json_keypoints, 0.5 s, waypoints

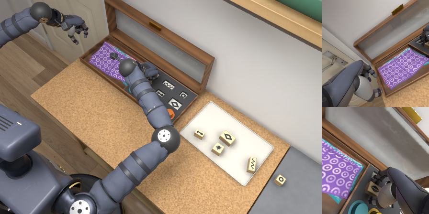R 640 -32 53, 0 0 -100, 99 -11 0, 38, tips 15 20 125, 24 74 126, 6 73 125, -10 41 65, -21 39 59. L 589 273 168, -1 -9 -100, -100 9 0, 19, tips 15 -23 124, 15 -70 126, 6 -43 74, -10 -41 66, -21 -39 60. Base. Camera 55 -492 1081, 43 27 -86, 57 -82 2
{"right": {"points": [639.4, -32.4, 172.6, 610.9, -29.1, 52.5, 668.5, -35.2, 52.6], "thumb": [14.8, 20.5, 124.6], "index": [24.1, 73.6, 125.6], "middle": [6.4, 73.2, 125.2], "ring": [-9.8, 41.1, 64.9], "little": [-21.1, 38.8, 59.0]}, "left": {"points": [589.3, 283.9, 287.1, 569.3, 275.2, 167.6, 608.0, 271.8, 167.6], "thumb": [14.7, -22.9, 124.4], "index": [15.0, -70.3, 125.6], "middle": [6.2, -43.2, 74.2], "ring": [-10.2, -40.6, 66.0], "little": [-21.1, -39.4, 59.5]}, "base": [0.0, 0.0, 0.000]}

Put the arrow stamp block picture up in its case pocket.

{"right": {"points": [638.7, -34.2, 202.3, 611.1, -31.0, 82.2, 666.8, -36.9, 82.3], "thumb": [14.8, 21.5, 124.7], "index": [24.1, 72.7, 125.6], "middle": [6.4, 72.2, 125.2], "ring": [-9.8, 40.0, 65.9], "little": [-21.2, 38.8, 59.5]}, "left": {"points": [589.3, 283.9, 287.1, 569.5, 275.2, 167.5, 607.7, 271.8, 167.6], "thumb": [14.6, -23.6, 124.5], "index": [14.8, -70.1, 125.6], "middle": [6.1, -43.3, 74.0], "ring": [-10.3, -40.6, 66.2], "little": [-21.4, -39.1, 59.3]}, "base": [0.1, 0.0, 0.000]}
